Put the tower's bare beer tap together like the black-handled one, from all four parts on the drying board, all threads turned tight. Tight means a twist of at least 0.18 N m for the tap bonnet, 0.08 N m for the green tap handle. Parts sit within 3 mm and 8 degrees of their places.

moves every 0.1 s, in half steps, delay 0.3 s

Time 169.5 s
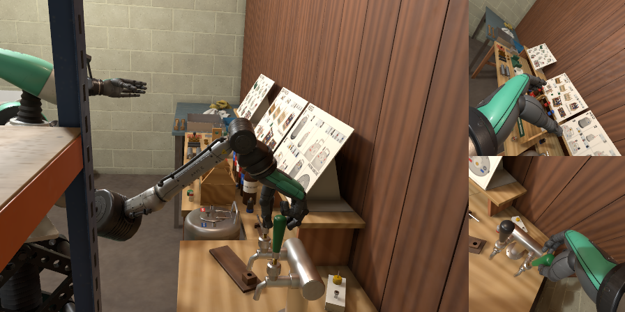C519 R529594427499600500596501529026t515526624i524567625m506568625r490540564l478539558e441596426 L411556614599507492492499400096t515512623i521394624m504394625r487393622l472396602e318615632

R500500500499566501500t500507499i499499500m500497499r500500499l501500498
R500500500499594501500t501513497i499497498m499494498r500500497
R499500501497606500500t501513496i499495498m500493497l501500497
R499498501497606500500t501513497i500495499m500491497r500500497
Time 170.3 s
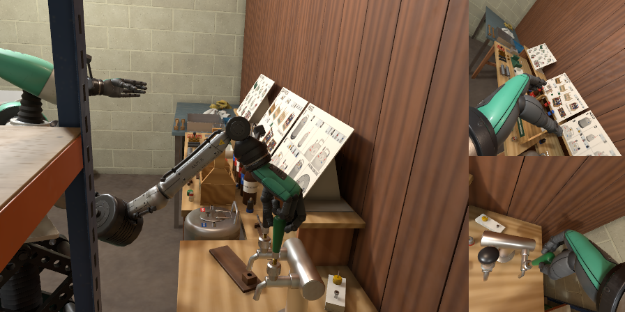C519 R529594427500600500594500467019t516531624i523563624m506567625r490540563l479539557e441599427 L411556614599507492492499400096t515512623i521394624m504394625r487393622l472396602e318615632

R500494500499558499500t499504499i500499500m500498499r500501500e509406546
R501494501499528499500t499500500i501500500m501501500r500500502l500500501
Rt499499500i500501500m500502500
Rt499499500i500502500m500502500
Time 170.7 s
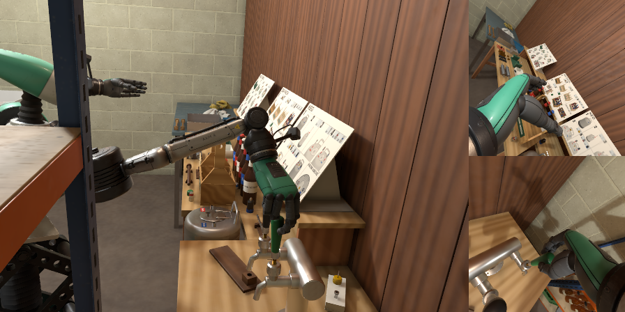C519 R529595426499600500545500411018t517530624i523562625m506565625r490540559l479540554e438570428 L411556615599507492492499400096t515512623i521394624m504394625r487393622l472396602e319615632

Rt500498500i500503500m500503500
Rt500498500i500503500
Rm500501500
R500500500500498500500t500498500i500502500r500500501l501500501
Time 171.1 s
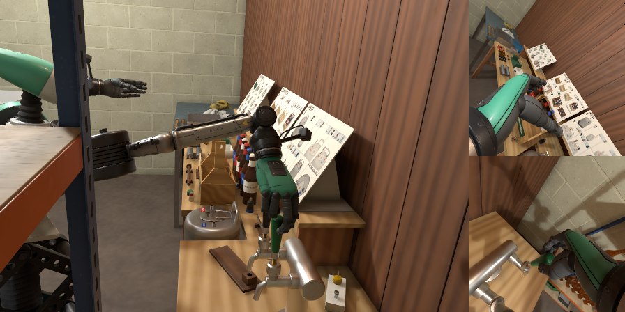C519 R529594427500600500533500406023t516528625i524563625m507568626r490540561l478539555e439565431 L411556614599507492492499400096t515512623i521394624m504394625r487393622l472396602e318615632

R500500500501494499500i500502501m500499500r500500502l500500502
R499502499501472501500e491536473
R500504500501438501500t499499500i500502500r500500502l500500502e492598453
R501504504501412501500r500500502
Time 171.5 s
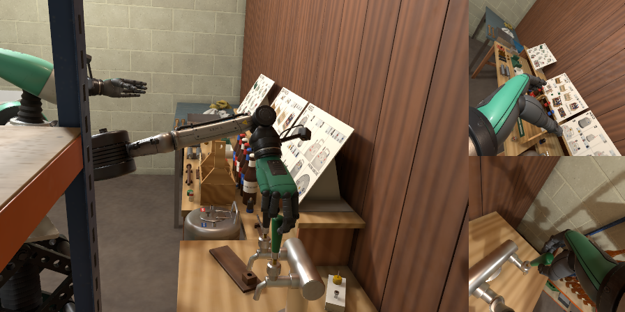C519 R529594427500600500534500406027t516526625i524566625m507570626r490540562l479539556e439565431 L411556614599507492492499400096t515512623i521394624m504394625r487393622l472396602e318615632

R502502509501400499500r500500502l501500502e521668500 Le503500500
R502500509501394499500r500500502e522630521
R500506497500394500500e511574517
R499500499500394500500
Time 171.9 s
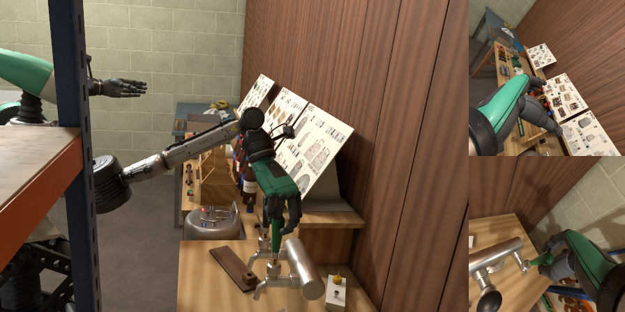C519 R528594426499600501566501425029t515525625i524569625m507569626r490540564l478539558e438583424 L411556614599507492492499400096t515512623i521394624m504394625r487393622l472396602e318615632

R499500499500396500500
R499498499501410499500t500505500i500496500m500494499
R499498499503446497500t500506500
R499498499501478499500i500495500m500494500
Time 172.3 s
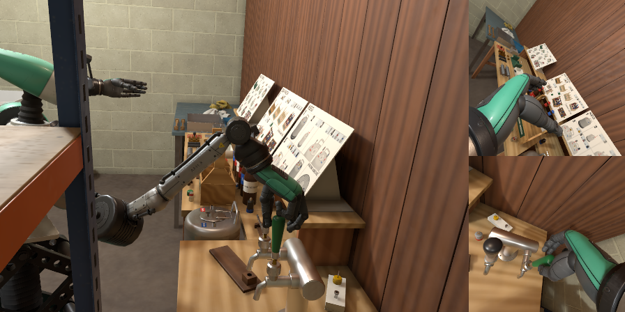C519 R529594427500600500599501483029t515524625i524569625m507569626r490540566l479539559e441600427 L411556615599507492492499400096t515512623i521394624m504394625r487393622l472396602e319615632

R500500500500498500500t500502500i499500500m499499500
R500500500500522500500t500507498i499499499m499497498r500500499l500500499
R500502500499560501500t501512496i499496499m499494497r500500497l500500497
R500500500499590501500t501514496i500495499m500492497
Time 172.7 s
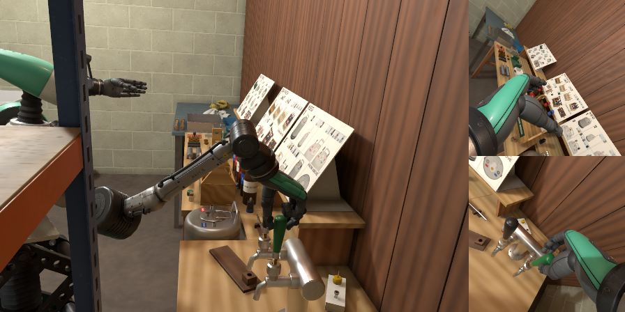C519 R529594427500600500594500535022t515528625i524565625m507565626r490540566l479539559e441595426 L411556614599507492492499400096t515512623i521394624m504394625r487393622l472396602e319615632

R500498500497604500500r500500497l501500497
R500498500497604500500i500497499m500490497r500500497l501501498
R499496501497598500500t500512497r500500497l501501498
R499496499499594501500r500500497l500500498e478386476 Le501500499
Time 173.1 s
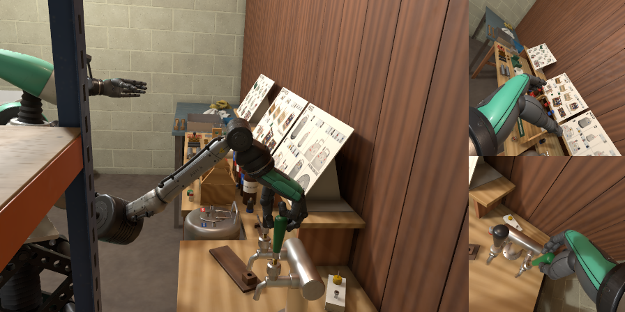C519 R529594427500600500600500499018t516531624i523562624m506566625r490540564l479539557e441601427 L411556614599507492492499400096t515512623i521394624m504394625r487393622l472396602e319615632

R496498493500592500500r500500497l500500498e474338489
R495496494499590499500e486334526
R496494493500570497500t500506499i500499500m500495499r500500499e505390544
R500494500500538500500t499500500i500501500m500501500r500500502l500500501e512446537
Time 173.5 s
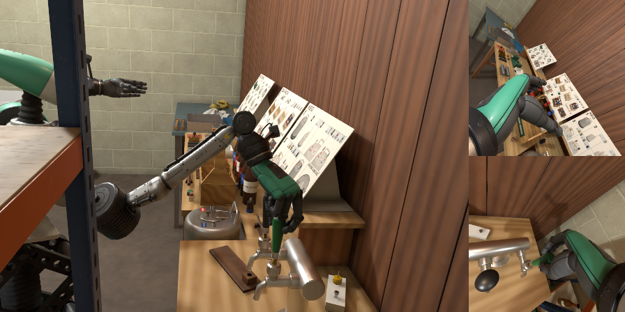C519 R529594427500600500574500433018t516530624i523561624m506566626r490540560l479540554e439590424 L411556614599507492492499400096t515512623i521394624m504394625r487393622l472396602e319615632

Rt499499500
R499496499501496499500t500499500i500502500m500502500r500500501
R499500499501468499500t500498499i500502500m500502499e491540470
R500502503501434501500t500498499i500503500m500503499e495606453
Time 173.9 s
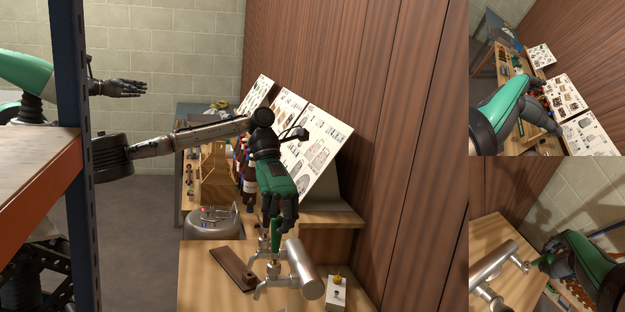C519 R529594427500600500535500406019t516530625i524562624m507567626r491540559l479540553e439566431 L411556615599507492492499400096t515512623i521394624m504394625r487393622l472396602e319615632

R501504507501410501500m500502500
R503502506501398501500i500501500e522668504
R504502507500392500500t499499500i500501500r500500502l500500502
R500504500500394500500i500502501m500499500r500501504
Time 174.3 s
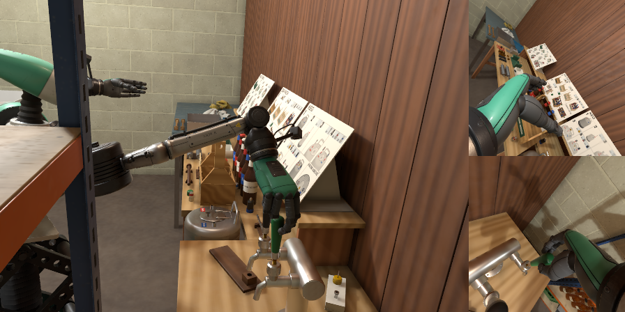C519 R529594426500600500554500416025t516527624i524564624m507569625r491540560l479540554e438575425 L411556615599507492492499400096t515512623i521394624m504394625r487393622l472396602e319615632

R499500501501394499500t499499501
R497500500501394499500i500502501r500500502l500500502
R499500499501412499500t500504500i500496500m500494499r499500503l500499504
R500498497501450499500t500506500
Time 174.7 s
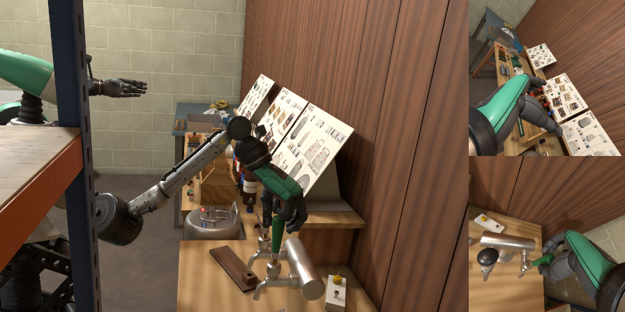C519 R529594427499600500597501475027t516526624i524566625m507570626r491540562l478540556e441600427 L411556614599507492492499400096t515512623i521394624m504394625r487393622l472396602e319615632

R500498497501482499500i500495500m500494500
R500500500501500499500t500503499i500499500m500499499
R501500501500526500500t500508497i500498499m499496498r500500498l501500498
R501502501499564501500t501513496i499496498m499494497r500500497
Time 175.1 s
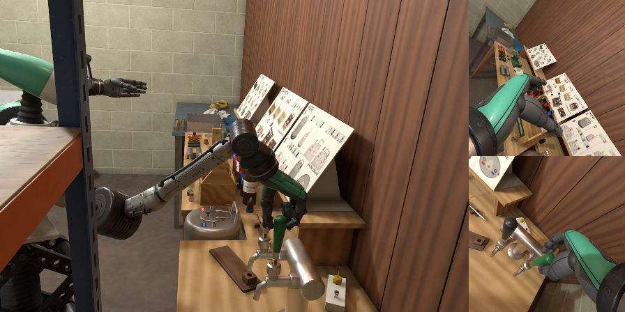C519 R529594427500600500595500532024t515527624i524566625m507566625r490540565l478539559e441595426 L411556614599507492492499400096t515512623i521394624m504394625r487393622l472396602e319615632

R500500500499592501500m500493497l501501497
R497498500499604501500t500512497i499496499m500491497r500500497
R497498500497604500500r500500497l501500498
R499496501497596500500r500500497l500500498e489440483
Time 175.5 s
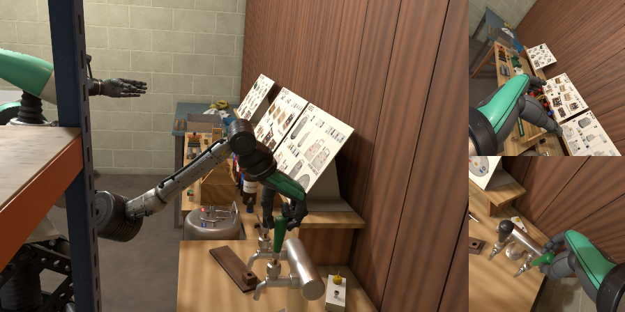C519 R529594427500600500599500515018t516530624i523562624m506566625r490540565l479539558e441599427 L411556614599507492492499400096t515512623i521394624m504394625r487393622l472396602e319615632

R499496499497590500500i500497499r500500497l500500498
R498496491499588501500
R495496488500586500500r500501497l500501498e486342526
R497494497500568497500t500506499i500499500m500496499r500500499l500500499e508392547
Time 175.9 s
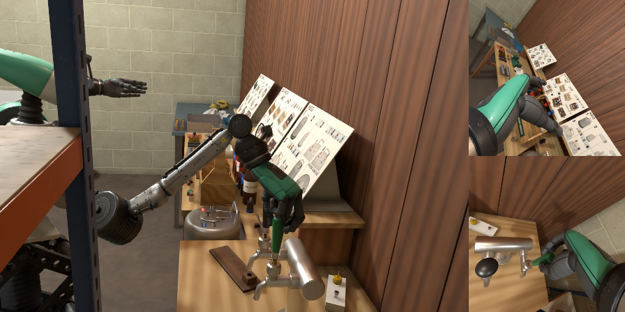C519 R529594427500600500584500445018t515530624i523561624m506566625r490540561l479540555e441596426 L411556614599507492492499400096t515512623i521394624m504394625r487393622l472396602e319615632

R500494500500540497500t499500500i499500500m500501500r500500501l500500501
R500494500501516499500t499499500i500501500m500501500
Rt499499500i500502500m500502500
Rt500499500i500502500m500502500
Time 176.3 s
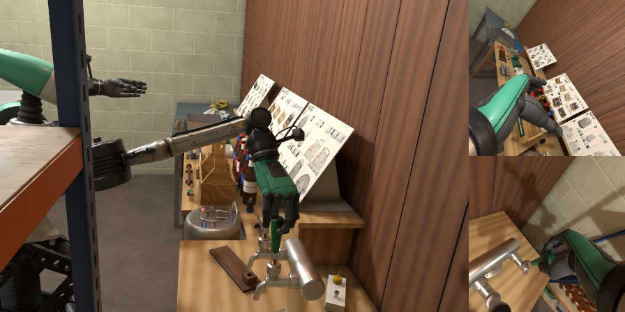C519 R529595427500600500540500408018t516530624i524561624m506566626r490541558l478541553e438567429 L411556615599507492492499400096t515512623i521394624m504394625r487393622l472396602e319615632

Rt500498499i500503500m500503499
Rm500501499
hold
R499500499500496500500t500499500i500502500r500500502l500500501
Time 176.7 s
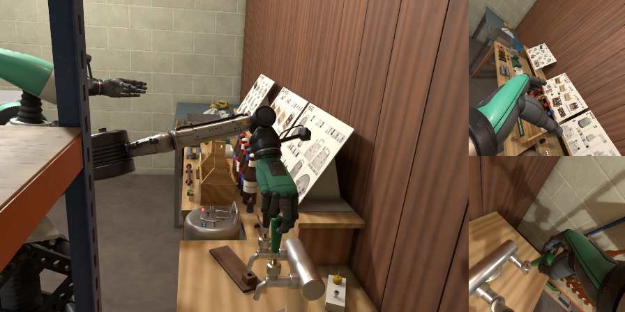C519 R529594427500600500533500406023t516528624i523563625m507568626r490540560l478540555e439565431 L411556614599507492492499400096t515512623i521394624m504394625r487393622l472396602e319615632

R499500499500486500500i500503501l501499503
R500502500501456501500t499499501r500500502l501499504e492564461
R501504504501424501500r500500502l501499503e502636455
R503502506501406501500i500501500r500500502l500500502
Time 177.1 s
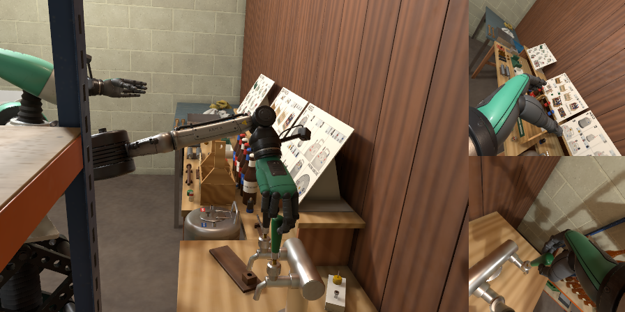C519 R529594427500600500534500406026t516526623i523566625m507569625r490540561l478540555e439565431 L411556614599507492492499400096t515512623i521394624m504394625r487393622l472396602e319615632

R503502506501400499500r500500502e523654514
R501502504501398499500r500500502l500500501
R499504499500396500500r500500502
R499498499500394500500
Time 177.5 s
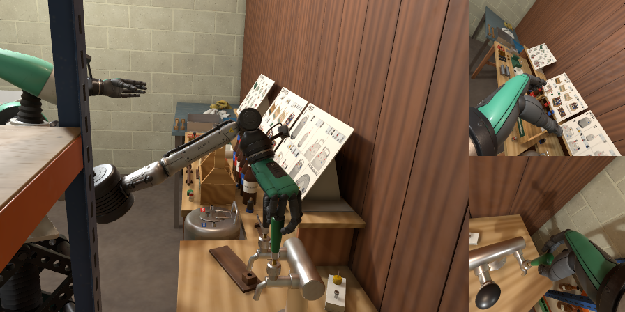C519 R529594426499600501573501431029t515525624i524568625m506569625r490540564l479539559e439588424 L411556614599507492492499400096t515512623i521394624m504394625r487393622l472396602e319615632

R499498499501396499500t500502500i500499500
R499498499501424499500t500505500i500495500m500496500
R500498497501462499500t500505500
R500500500t500505500i500495500m500496500
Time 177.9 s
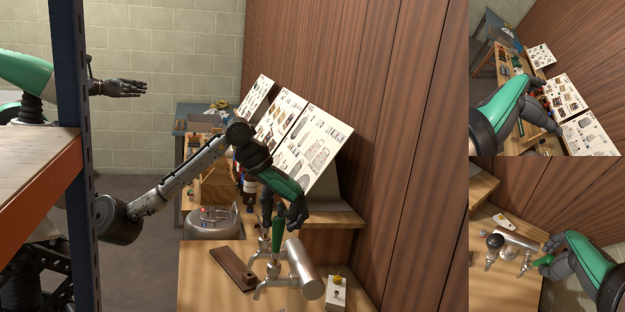C519 R529594427499600500600501500029t515525624i524569625m507569625r490540566l478539560e441600427 L411556615599507492492499400096t515512623i521394624m504394625r487393622l472396602e319615632

R500500500501504499500t500502500i500499500m500499500
R501500501500536500500t500507498i500498499m500497499r500500498l500500499
R500502500499574501500t501512496i499496498m499494497r500500497l501500497
R500502500499598501500t501513496i499495498m499493497r500500497
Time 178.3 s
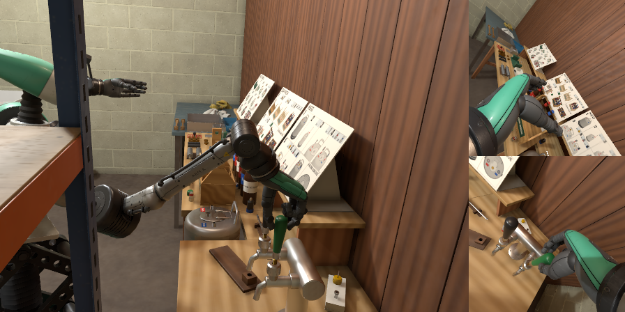C519 R529594427500600500594500535022t515528625i524564625m507567625r490540566l478539560e441595426 L411556614599507492492499400096t515512623i521394624m504394625r487393622l472396602e319615632

R500498500497606500500t501513496i499495499m500491497r500500497l501501497
R499498501497600500500r500500497
R499496501497590500500r500500497l500500498
R499496496499586499500r500500497l500500498e476380476
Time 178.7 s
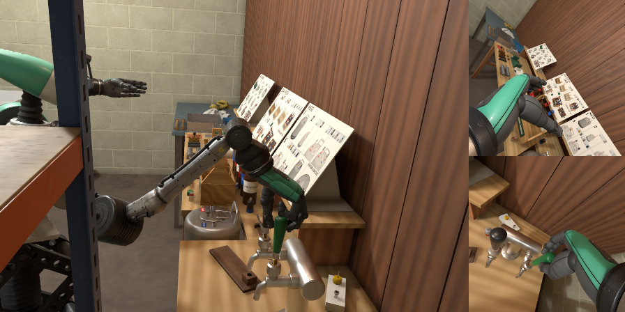C519 R529594427500600501600501491018t515531624i523562624m506567625r490540563l479539557e441601427 L411556614599507492492499400096t515512623i521394624m504394625r487393622l472396602e319615632

R496498490500586500500
R495496491500582500500t500512497r500500498l500500498e490346531
R499494499499564499500t499506499i500498500m500497499r500500499l500500499e506398548
R501494501500536497500t499500500i500501500m500501500r500500501l500500501
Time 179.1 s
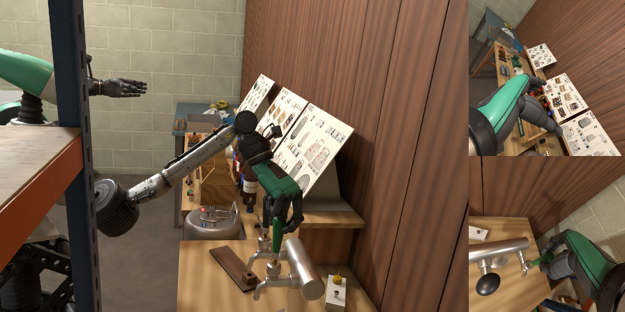C519 R529595427500600500572500431018t515531624i523562625m507567625r490540560l479540554e439588424 L411556614599507492492499400096t515512623i521394624m504394625r487393622l472396602e319615632

R500496500501510499500m500501500
R499496499501496501500t500499500i500502500m500502500
R499498499501470501500t500499500i500502500m500502500e493536474
R499500501501436501500t500498500i500503500m500503500e494600452
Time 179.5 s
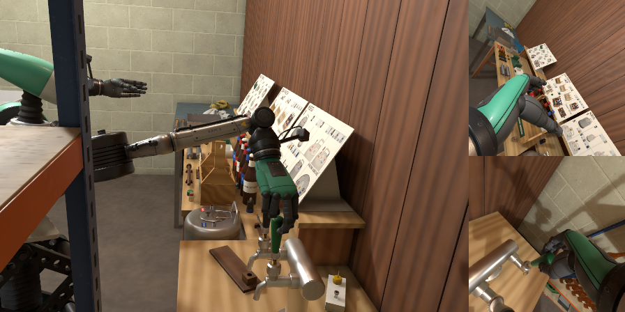C519 R529595427500600499534499406020t515530624i523562625m507567626r490540559l478540553e439566431 L411556615599507492492499400096t515512623i521394624m504394625r487393622l472396602e319615632

R500504506503414500500t500498499m500501500
R504504507501404499500t500499499m500499499e525670504 Le500498500
R505502512500396500500
R500506500500396500500t500499500i500502500m500499500r500500502l500500502
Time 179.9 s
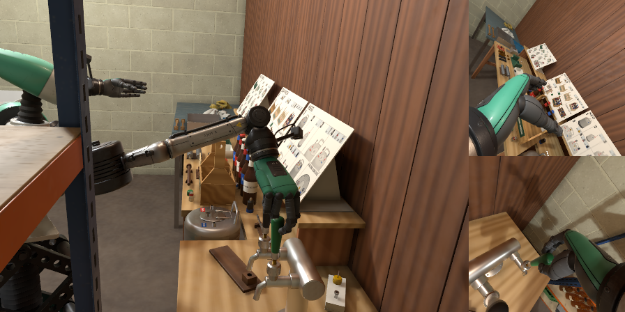C519 R529594426499600500554501416024t516527625i523565625m507570626r490540560l478540554e437574425 L411556615599507492492499400096t515512623i521394624m504394625r487393622l472396602e319615632

R497500500501396499500r500501503l501499503
R497500500501394499500i500502500m499500500r500501503l501499504
R499500499501406499500t500502500i500497500m499496500r500500505l500499504
R500498497500442497500t500503500m500495500l500500502
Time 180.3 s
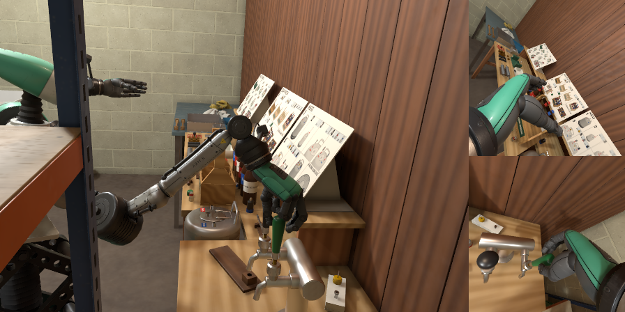C519 R529594427499600501596501471026t516526624i523566625m507569625r490540560l478540555e441600427 L411556615599507492492499400096t515512623i521394624m504394625r487393622l472396602e319615632

R501498499501476499500i500496500m500495500
R501500501500498500500t499499500i500501500m500499500
R500500500499518501500t500505499i500499500m500498499r500500499l500500499
R500502500499554501500t500511498i500497499m500496498r500500497l500500497
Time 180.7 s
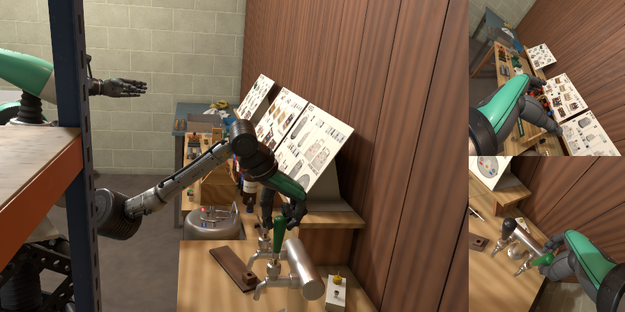C519 R529594426500600500594500533024t516527624i523565625m506566625r491540566l479539559e441596426 L411556614599507492492499400096t515512623i521394624m504394625r487393622l472396602e319615632

R500500500500588500500t501514497i499495499m500494498l501500497
R497500500497604500500t501511497m499493497r500500497
R499498501497604500500t501511497i499495499m499490497r500500497l501501498
R500498500497594500500i500495499l500500498
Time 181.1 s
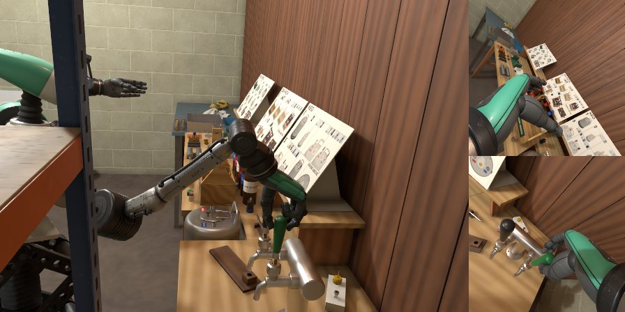C519 R529594427500600500597500526022t515528624i523564625m506566625r491540566l479539559e441598427 L411556614599507492492499400096t515512623i521394624m504394625r487393622l472396602e319615632

R500496500497582500500r499500497l500500498
R497498494500578500500i500497499r499500497l500500498e470366476
R495498488500580500500
R496496496500578500500t500510497m500492497r500500498l500500498e495358539
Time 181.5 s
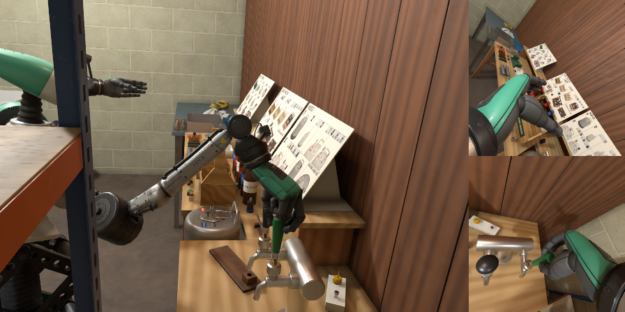C519 R529594427500600500586500449018t516530624i523561625m506566626r491540561l479540555e441598427 L411556614599507492492499400096t515512623i521394624m504394625r487393622l472396602e319615632

R500494500499556499500t499505499i500499500m500497499r500501500l501500500
R500494500500528497500t499500500i499500500m500501500r500500501l500500501
R500496500501510499500t499499500i500501500m500501500
Rt499498500i500502500m500502500
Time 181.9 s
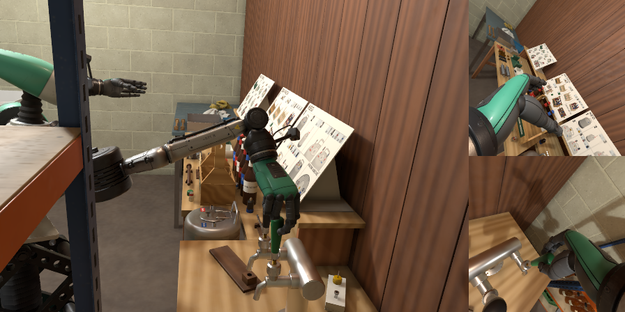C519 R529595426499600500546500411018t517530624i524561624m506565626r490540559l479540553e438570428 L411556615599507492492499400096t515512623i521394624m504394625r487393622l472396602e319615632

Rt499498500i500502500m500502500
Rt500498500i500503500m500503500
hold
R500500500500498500500t500499500i500503500r500500502l500500502
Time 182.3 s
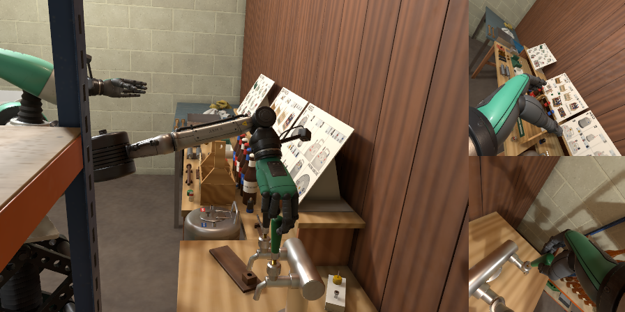C519 R529594427500600500533500406021t516528624i523562625m506567626r490540560l478540554e439566431 L411556614599507492492499400096t515512623i521394624m504394625r487393622l472396602e319615632

R499500499500494500500t499499500i500503500m500500499
R497500500501480501500r500500502
R499502501501450501500i500502500r500500502l501500502e489570458
R501502504501422501500i500501501r500500502e503636459
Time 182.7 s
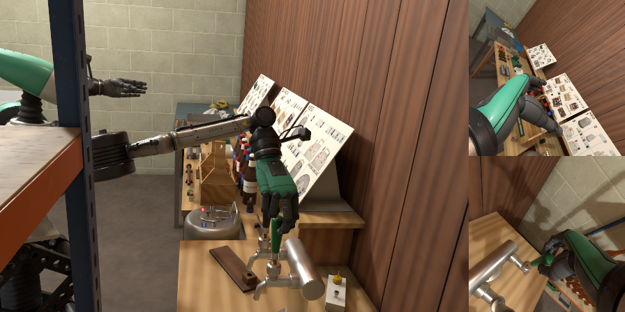C519 R529594427500600500534500406027t516526624i523566625m506570626r490540560l478540554e439566431 L411556614599507492492499400096t515512623i521394624m504394625r487393622l472396602e319615632

R504502507500408500500r500500502e520670490 Le500498500
R504504504500404500500r500500502l500500502e521640514
R500504500500400500500r500500502
R499502499500396500500l500500502
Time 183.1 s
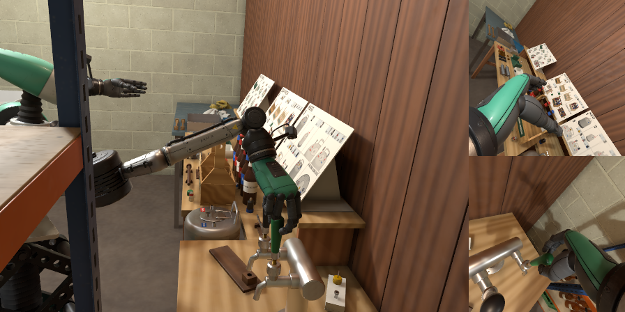C519 R529594427500600501562501422029t515525624i523569625m506570625r490540563l479539557e438580424 L411556615599507492492499400096t515512623i521394624m504394625r487393622l472396602e319615632

R497500500501396499500r500501501
R499500499501398499500t500501500i500497500m500499500
R500498497501426499500t500504500i500494500m500495500
R500498497501464499500i500494500
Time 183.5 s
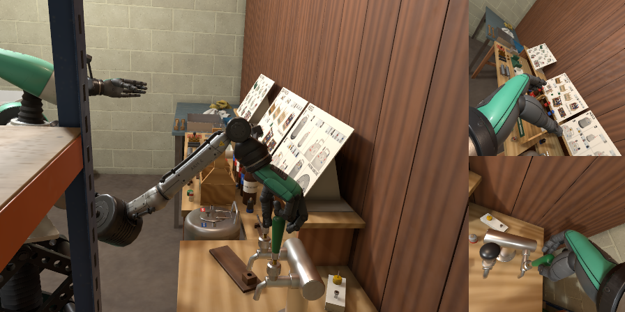C519 R529594427500600500596500473029t515525624i523569626m506570625r490540565l478539559e441601427 L411556615599507492492499400096t515512623i521394624m504394625r487393622l472396602e319615632

Rt500504500m500495500
R499500501500506500500t500501500m500499500
R499500501499540501500t500506499i500497499m500497499r500500499l500500499
R500500500499578501500t501512497i499494498m500495498r500500497l501500497
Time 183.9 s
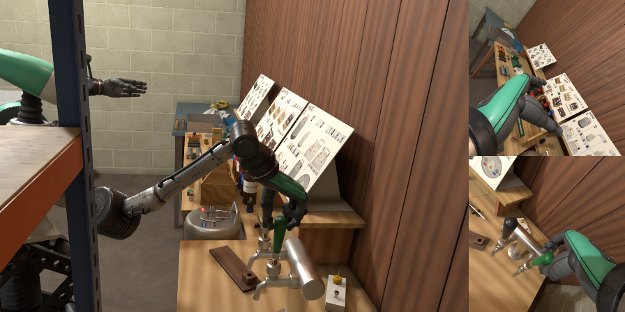C519 R529594426500600500594500535022t515527624i523563626m506566625r490540566l478539559e441595426 L411556614599507492492499400096t515512623i521394624m504394625r487393622l472396602e319615632

R500500500499600501500t501514496i499494498m500494497
R500498500499606501500t501514496i499493498m500492497r500500497l501501497
R500498500497608500500r500500497
R499496499497606500500r500500497l500500498
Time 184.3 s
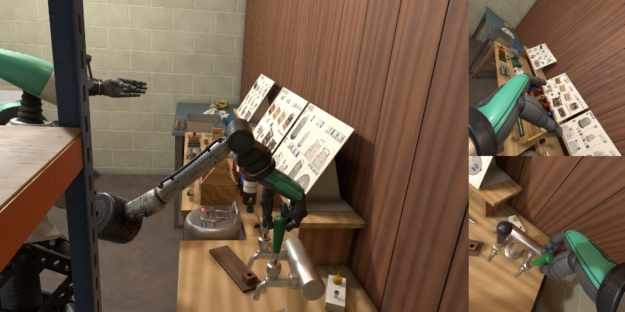C519 R529594427500600500600500508019t515529624i524561625m506565625r490540565l479539558e441600427 L411556614599507492492499400096t515512623i521394624m504394625r487393622l472396602e319615632

R497496494497602500500r500500497l500500498e478348488
R494496487499600499500e482328519
R497494500499578499500t500506498i500497499m500497499r500500499e502368547
R500494500500544497500t499500500i500501500m500501500r500500502l500500501
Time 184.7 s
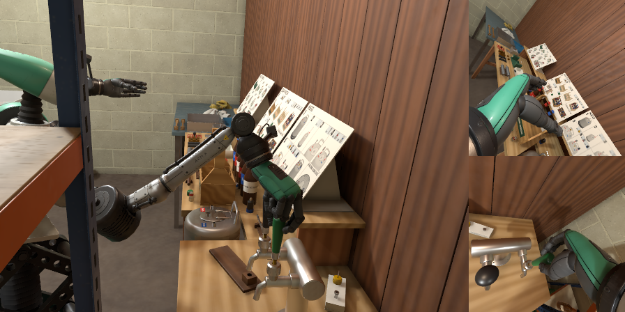C519 R529595427499600500578501437018t515529624i524560625m507565625r490540561l479540555e440592425 L411556614599507492492499400096t515512623i521394624m504394625r487393622l472396602e319615632

Rt499499500m500501500
R499496499500496500500t500499500i499502500m500502500r500500501
R497498500501468501500t500498500i500502500m500502500e491538473
R500502503501430501500t500497500i500503500m500503500e495610453
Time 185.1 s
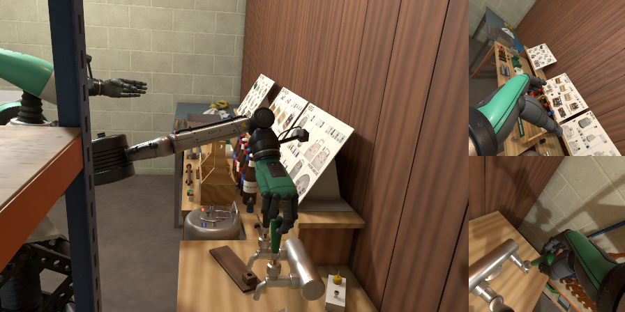C519 R529595427500600500535500406020t515528624i524561625m507566626r490540560l479540554e439567430 L411556615599507492492499400096t515512623i521394624m504394625r487393622l472396602e319615632

R503502506503406500500i500503500m500501500
R503502506501396499500e522660504
R503504506500394500500i500504500r500500502l500500502
R499506499499396501500r500501503
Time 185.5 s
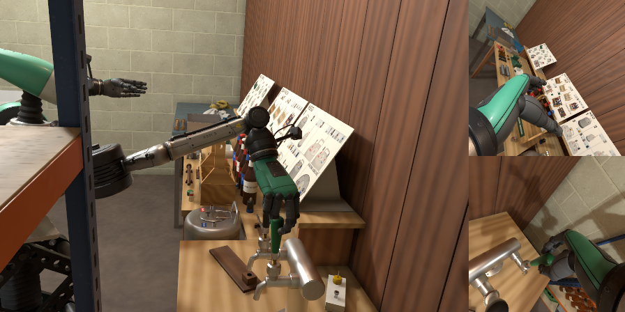C519 R529594427500600500548500412024t515526624i524563625m507568626r491540561l478540555e438576425 L411556615599507492492499400096t515512623i521394624m504394625r487393622l472396602e319615632

R499500501501396499500r499501503
R497498500501394499500i500501500r500500502l500500502
R500498497501416499500t500505500i500495500m500494500r500499503l501499503
R500498497501454499500i500495500
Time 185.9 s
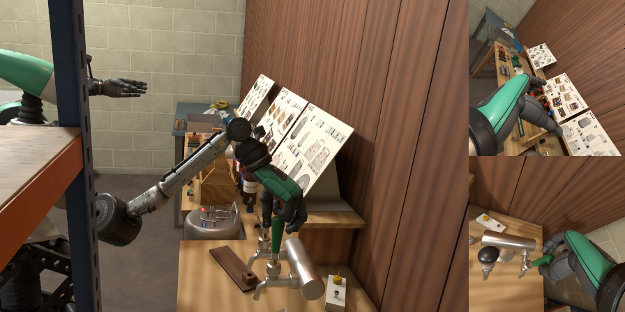C519 R529595427499600500597501477029t515524624i524568625m507569626r491540563l478540556e441600427 L411556615599507492492499400096t515512623i521394624m504394625r487393622l472396602e319615632

Rt500505500i500495500m500495500
R500500500500500500500t500503499i500500499m499498499
R500500500500528500500t501508498i499498499m499496498r500501498l500500499
R500500500499568501500t501513496i499496498m499493496r500500497l500500497
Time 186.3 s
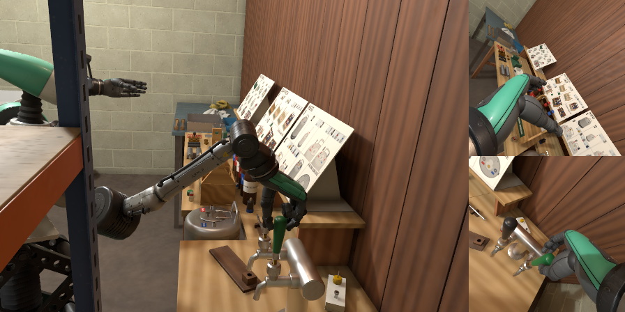C519 R529594427500600500595500532024t515526624i524566625m507566626r490540566l479540559e440595426 L411556614599507492492499400096t515512623i521394624m504394625r487393622l472396602e319615632

R500500500499596501500t501513496m500492496
R499498501497604500500i500496500m500491497r500500497l501500497
R499496501497604500500i500497500r500500497
R499496501497602500500t500511497r500500497l501501498
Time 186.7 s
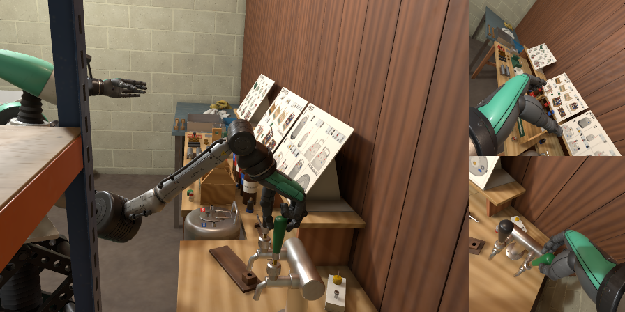C519 R529594427500600500598500522020t515529624i523563624m506565626r490540565l479539559e441599427 L411556614599507492492499400096t515512623i521394624m504394625r487393622l472396602e319615632

R499496496497600500500r500500497l500500498e478370482
R496496490499600499500e480332505
R496494496499588499500t500508498i500498499m500494498l500500499e497346541
R499494499500556497500t500502500i500499500m500499500r500500501l500500501
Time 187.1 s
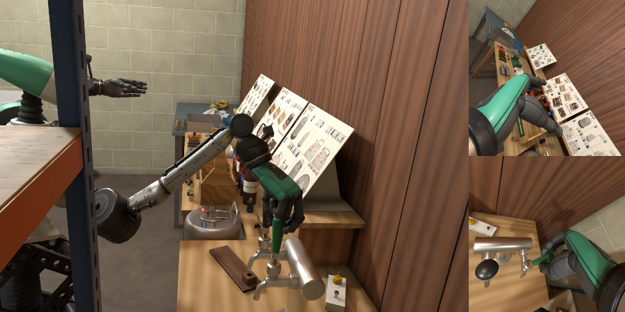C519 R529595427499600500582501443018t516530624i523561625m506566626r491540561l479540555e440595426 L411556614599507492492499400096t515512623i521394624m504394625r487393622l472396602e319615632

R500494500501524499500t499499500i500501500m500501500
Rt500499500i500502500m500501500
Rt500499499i500503500m500502499
R499498501500500500500t500498499i500503500m500503499
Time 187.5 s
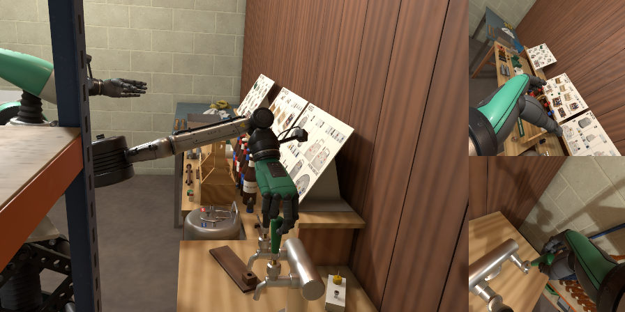C519 R529595427500600499536499407019t516529624i524561625m507566626r491540559l479540554e439567430 L411556615599507492492499400096t515512623i521394624m504394625r487393622l472396602e318615632

hold
hold
R500500500500496500500t500499501i500503500r500500502l500500502
R500502497500486500500t499499501r499501504l500500503
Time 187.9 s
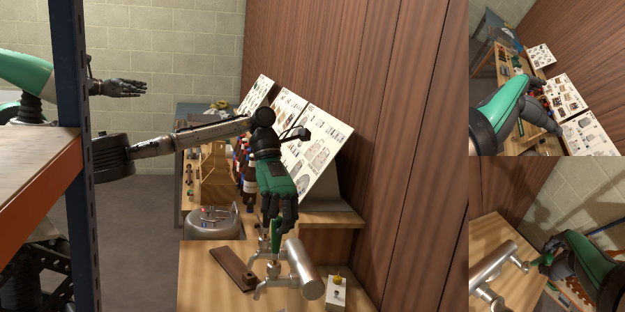C519 R529594427500600500533500406024t516527623i524564625m507568625r491540561l479540555e439566431 L411556614599507492492499400096t515512623i521394624m504394625r487393622l472396602e318615632

R499504499501454501500i500503501l500500504e489566461
R501502504501418501500m500499500r500500502l500500502e498640456
R502502509503400500500r500500502l500500501e518674487
R503502506501396499500l500500501e521644514
